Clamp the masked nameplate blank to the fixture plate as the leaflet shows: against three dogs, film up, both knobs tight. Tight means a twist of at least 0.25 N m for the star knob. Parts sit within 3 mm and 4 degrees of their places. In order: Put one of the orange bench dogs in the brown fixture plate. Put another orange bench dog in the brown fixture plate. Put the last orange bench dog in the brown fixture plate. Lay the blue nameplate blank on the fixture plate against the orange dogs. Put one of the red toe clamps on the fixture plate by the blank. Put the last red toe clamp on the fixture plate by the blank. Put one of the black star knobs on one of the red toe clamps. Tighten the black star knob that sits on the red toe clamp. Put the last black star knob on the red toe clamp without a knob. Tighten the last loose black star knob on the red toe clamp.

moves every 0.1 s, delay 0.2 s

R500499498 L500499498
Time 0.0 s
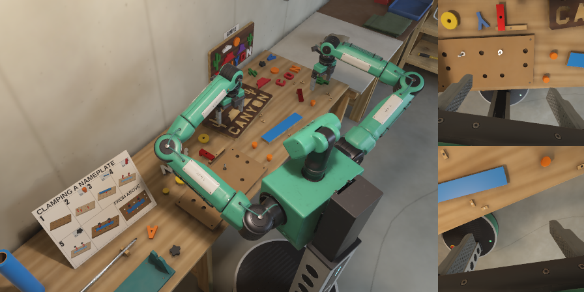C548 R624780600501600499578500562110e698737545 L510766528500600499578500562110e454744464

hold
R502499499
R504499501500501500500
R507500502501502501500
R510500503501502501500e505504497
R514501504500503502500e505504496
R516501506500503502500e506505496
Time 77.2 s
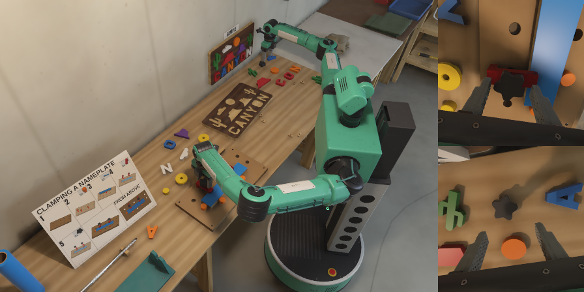C548 R574832731500600500559500581070e646776669 L483830487499600500579501439058e528748410

L501499499501459500500
L501499500500481500500
L501500499500495500500
L501499498500499500460
L501499498500500500460
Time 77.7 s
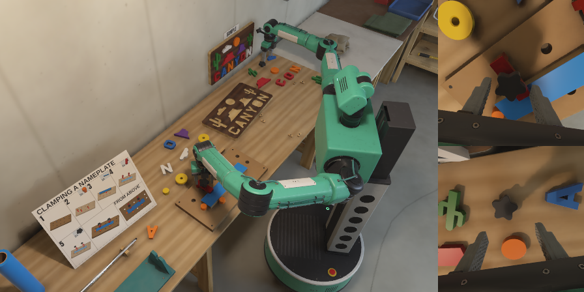C548 R574832731500600500559500581070e646776669 L483829487499600500599501512058e529744412

L501499499500501500460
L501499499500501500490
L501499499500500500490
L501499499500514500490
L501499498500536500500
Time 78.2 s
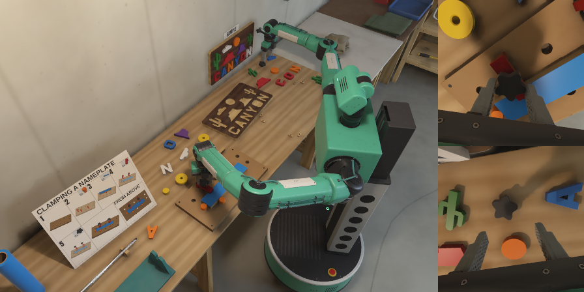C548 R574832731500600500559500581070e646776669 L483829487499600499599501512043e529744412

L501499498499550500500
L501499498499554500500
L501499498498555500500
L501499498498556500500e498508499
L501499498498555499500
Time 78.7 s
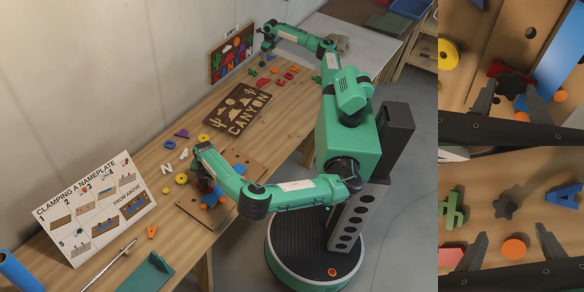C548 R574832731500600500559500581070e646776669 L483830487499600500587501451043e528748409

L501499498498555499500
L501499498498555499500
L502499498498555499500e498506501
L502500498498555500500
L502500497498556500500
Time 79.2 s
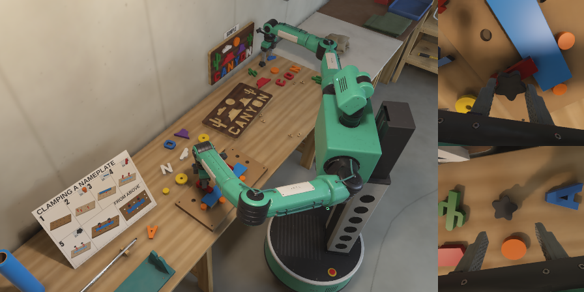C548 R574832731500600500559500581070e646776669 L482829487498600500505501400043e528753408

L501499497497556500500
L501499497497555500500e498504503
L501500497497555500500
L501500497497555500500
L501500497497555500500
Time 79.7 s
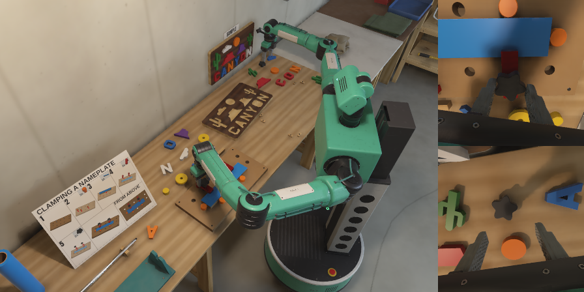C548 R574832731500600500559500581070e646776669 L482830488499600501418499443043e527756407

L501500497497555501500e498503503
L501500497498555501500
L501500497498555501500
L501500497498555501500
L501500497498556501500e499502502
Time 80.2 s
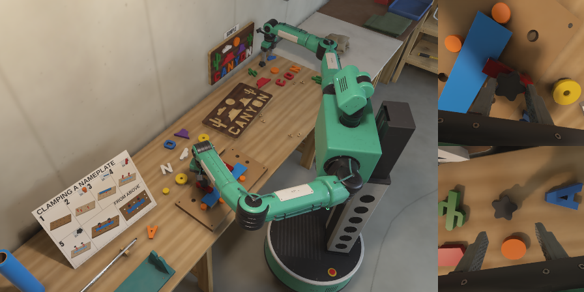C548 R574832731500600500559500581070e646776669 L482830488499600501405499530043e527759407

L501500497498555501500
L501500497498555501500
L501500497497555500500
L501500497497555500500
L501500497497555500500e498501504
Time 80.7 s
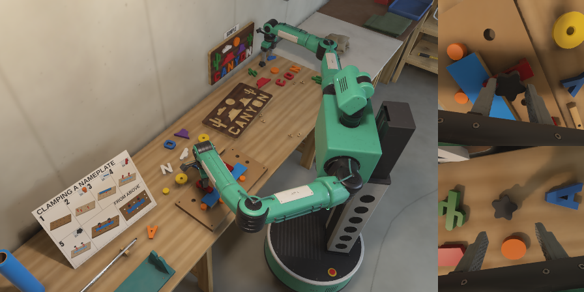C548 R574832731500600500559500581070e646776669 L483830488499600501484499599043e527761406

L501500497497555500500
L500500497498541501500
L500499497498520501500
hold
hold
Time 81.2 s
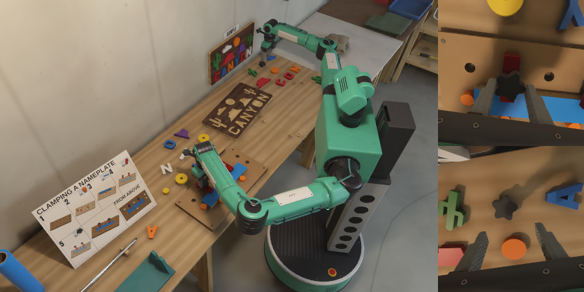C548 R574832731500600500559500581070e646776669 L483830488499600501567500574043e527763405

L500499498499499501515
hold
hold
L501500499500486501500
L501500499500464500500
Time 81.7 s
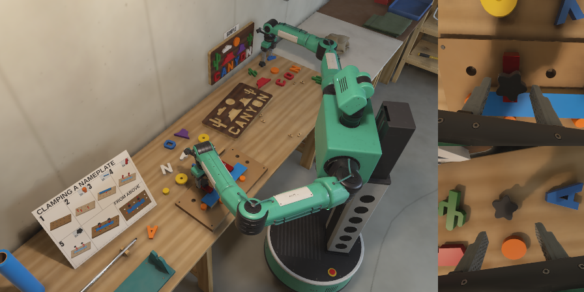C548 R574832731500600500559500581070e646776669 L483830487499600500573500568058e527763406

L501499499501450500500e499495504
L500499499501445500500
L500499499501445501500
L501499499502445501500
L501499499502445501500e500495502
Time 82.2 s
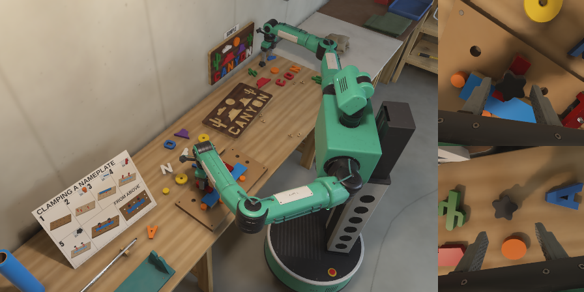C548 R574832731500600500559500581070e646776669 L483830487499600499519501598058e527761406

L500499498502444500500
L501499499501445500500
L501500499501445500500e499495504
L501499499501445501500
L500499499502445501500
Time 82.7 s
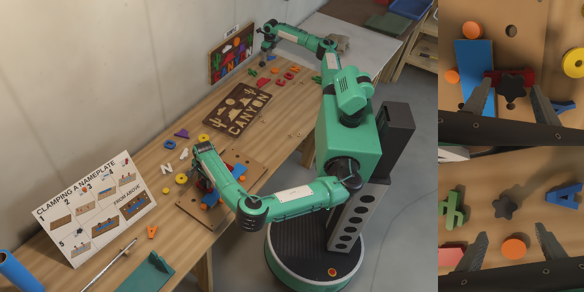C548 R574832731500600500559500581070e646776669 L483830487499600499427500568058e527760407

L501500499502445501500
L500500498502445500500e500493504
L501499499501445500500
L501498499501445501500
L501499499501445501500
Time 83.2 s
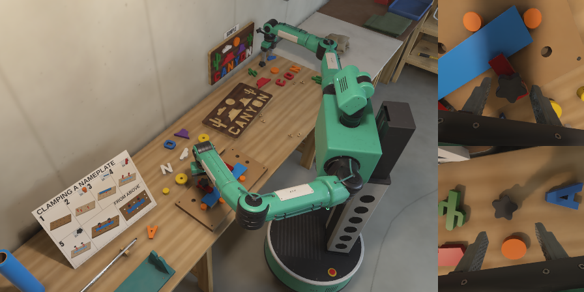C548 R574832731500600500559500581070e646776669 L483830487499600500403499474058e527757407

L500500498501444500500
L500499499501445500500
L501499499501445501500e500492505
L501499499501445501500
L501499499501445501500
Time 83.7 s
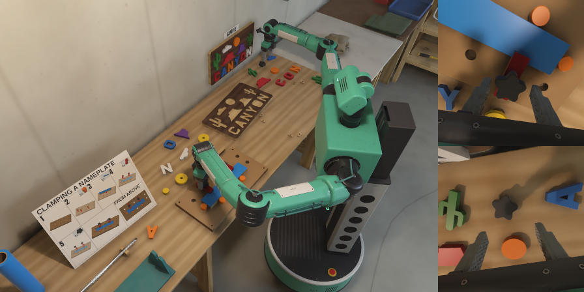C548 R574832731500600500559500581070e646776669 L483830487500600499461499408058e527754409

L500499499501445501500
L500500498501445501500e500491506
L501499499502445501500
L501499499502445501500
L501499499501445500500
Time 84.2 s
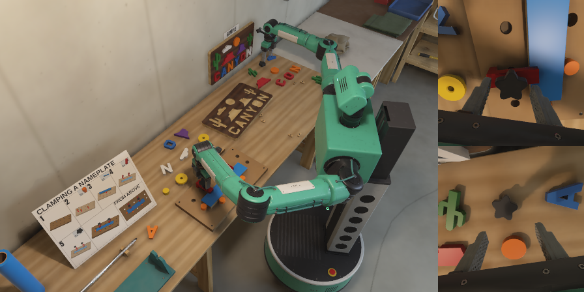C548 R574832731500600500559500581070e646776669 L482830487499600499565500424058e528750410

L500500499501445500500e500491508
L501499499501459500500
L501499498500480500500
hold
L501500499500500500460
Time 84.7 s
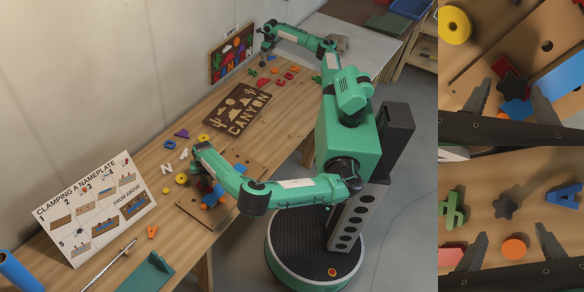C548 R574832731500600500559500581070e646776669 L482830487499600499600501507058e528745412

L501499499500500500460
L501499499500500500460
L501499499501500501460
L501499499501500501490
L501499499500514500490
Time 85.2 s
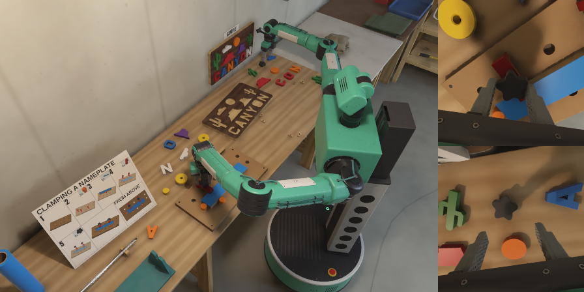C548 R574832731500600500559500581070e646776669 L482830487500600499599501512043e528745412

L501499500499536500490
L501499500499551500500
L501499500499555499500
L502499500499555499500
L502499499498555499500e497508501
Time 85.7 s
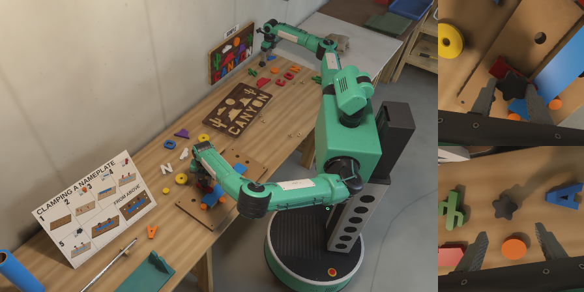C548 R574832731500600500559500581070e646776669 L482830487499600499595501469043e528748411

L503499499498555499500
L503499499498555499500
L503499498498555499500e498506501
L503499498498555499500
L503500497497556499500
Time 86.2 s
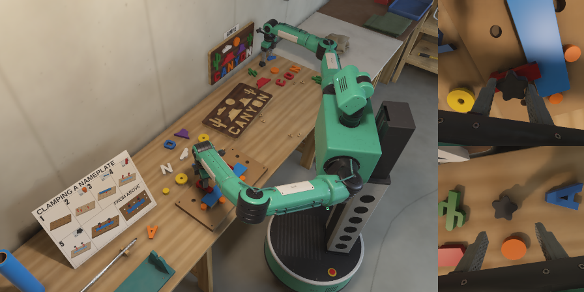C548 R574832731500600500559500581070e646776669 L482830488499600500525500403043e527752409

L503500497497556500500
L503499496497555500500
L503499496497555500500e499503501
L502499496497555500500e499502502
L502499496498555500500e499503501
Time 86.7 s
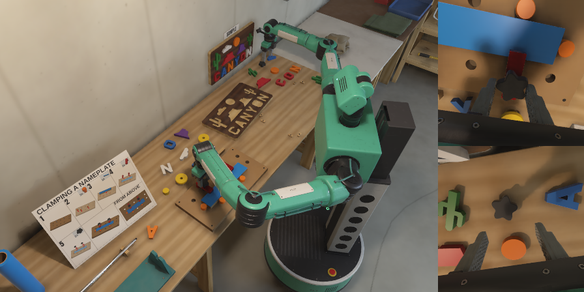C548 R574832731500600500559500581070e646776669 L483830488499600500438500421043e527756408

L501499495498555500500
L501499495498555500500
L501499495498555500500
L500499495498555500500
L500499495498555500500e499503501
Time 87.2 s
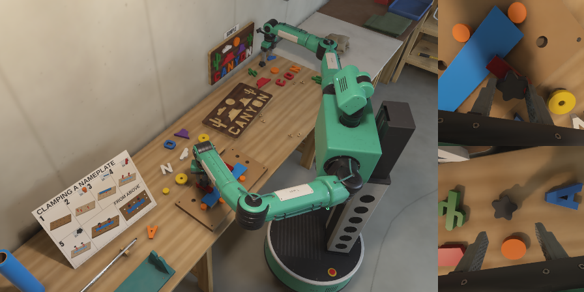C548 R574832731500600500559500581070e646776669 L483830488499600500402499520043e527758407

L499500496497555500500e498502504
L499500496497555500500e498502504
L499500496497555499500
L499500497497555499500
L499500497497555500500
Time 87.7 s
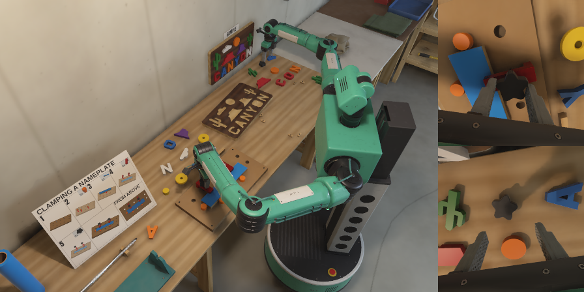C548 R574832731500600500559500581070e646776669 L483830487499600501465499594043e527761406

L499500497497555500500
L499500498497555500500e498502504
L499500498498541501500
L500500498499519501500
L500500498499505501500
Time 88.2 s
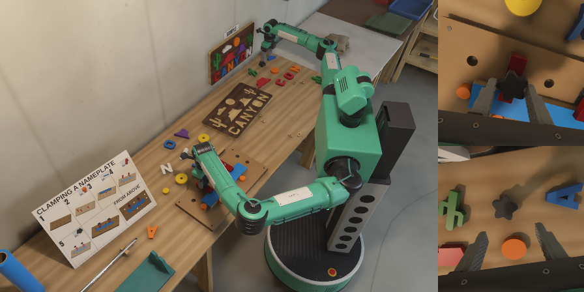C548 R574832731500600500559500581070e646776669 L483830487500600500560500580043e527764406

hold
L500500498499500501515
hold
hold
hold
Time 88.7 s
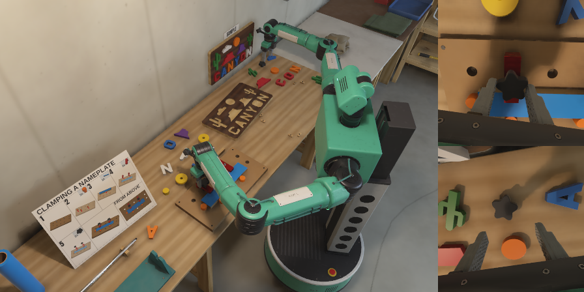C548 R574832731500600500559500581070e646776669 L483830487500600500573500568043e527764406

hold
L501499500500486501500
L501499500501464501500e499497503
L501499499501450501500
L501499499501445500500
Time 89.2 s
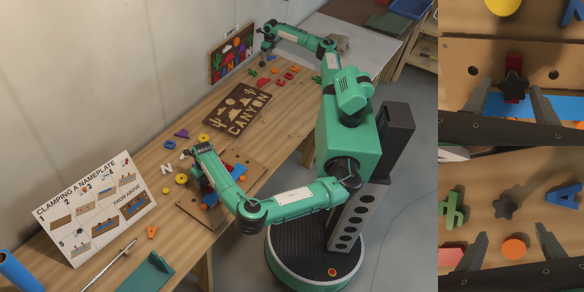C548 R574832731500600500559500581070e646776669 L482830487499600499568501573058e526763406

L501500499501445500500e499496504
L501499499501445501500
L501498499501445501500
L502499499502444501500e500495502
L501500499502444501500
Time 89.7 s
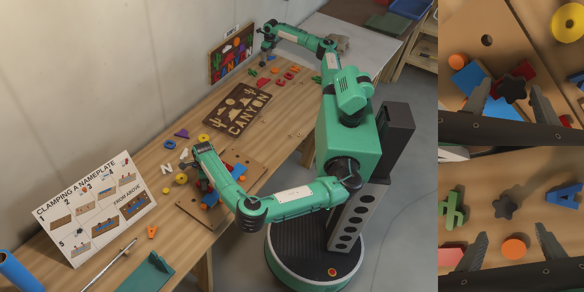C548 R574832731500600500559500581070e646776669 L482831487500600498489501599058e526761407

L501499499501445501500
L501499499501445501500
L501499499501445501500e500496502
L501499499502445501500
L501499499502445501500e500494503
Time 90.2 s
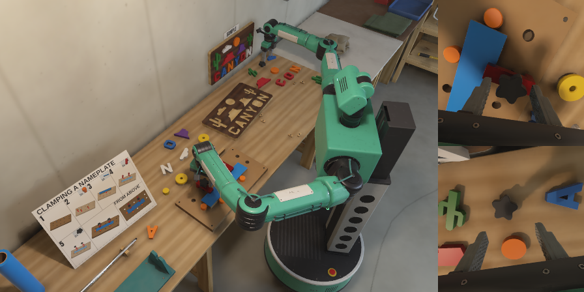C548 R574832731500600500559500581070e646776669 L483830487499600499410500543058e527759407

L502499499501445501500
L501499499501445501500
L501499499501445501500
L501499499502445501500e500493504
L501499499502445501500
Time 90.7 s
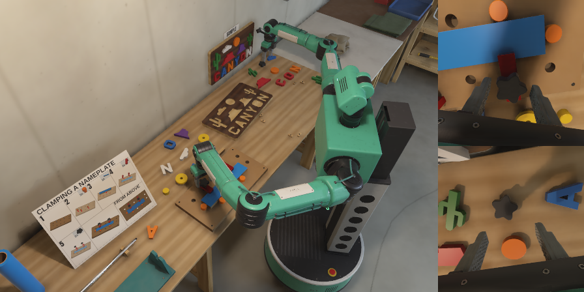C548 R574832731500600500559500581070e646776669 L483830487499600499421498438058e527756408

L501499499501445500500
L501499499501445500500
L501499499501445501500e500492505
L502499499501445501500
L502499499501445501500
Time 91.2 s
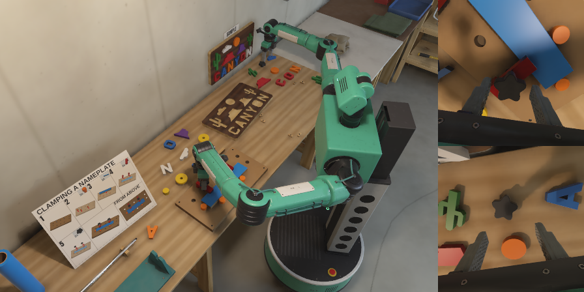C548 R574832731500600500559500581070e646776669 L483830487499600499511499401058e527753409

L501500499502445501500e500492505
L501500499502445501500
L501499499501444501500
L501499499501445500500
L501499499501459500500
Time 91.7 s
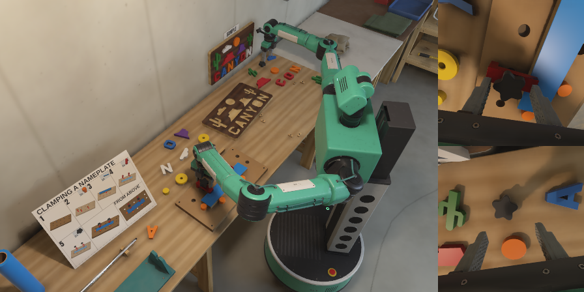C548 R574832731500600500559500581070e646776669 L483830487499600499590501456058e528748410

L501499499501481500500
hold
L501499499500500500460
L501499499500500500460
L501499499500500500460
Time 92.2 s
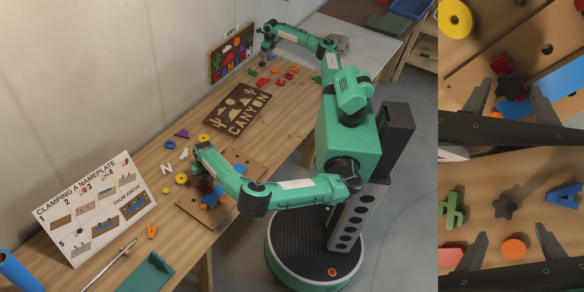C548 R574832731500600500559500581070e646776669 L483830487499600499599501512058e528746411

L501499499500500500490
L501499499500500500490
L501499499500514500490
L501499499499536500500
L501499498499550500500e499506498
L501499498499555499500
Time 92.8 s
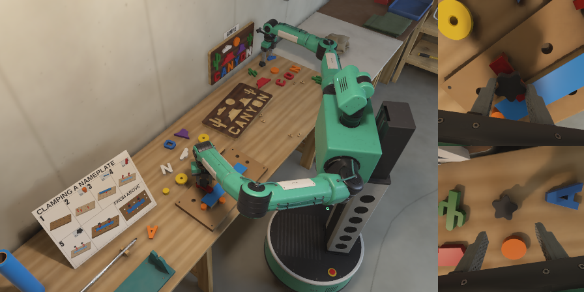C548 R574832731500600500559500581070e646776669 L483830487499600499600501505043e528747411

L501499498499555499500
L501499498499555499500
L501499498498555499500
L501499498498556499500e498506501
L502499498498555499500
